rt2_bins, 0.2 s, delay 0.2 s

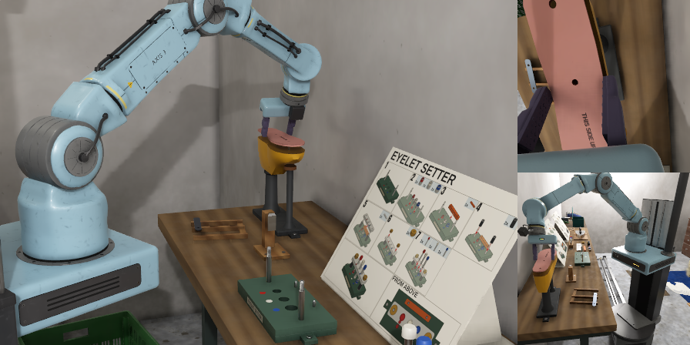R 739 76 1035, 20 37 -91, 87 -49 0, 54. Base. Camera -543 -1035 1341, 71 67 -24, 69 -73 1

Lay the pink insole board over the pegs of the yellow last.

0 128 128 127 128 128 128 96 128 128 128
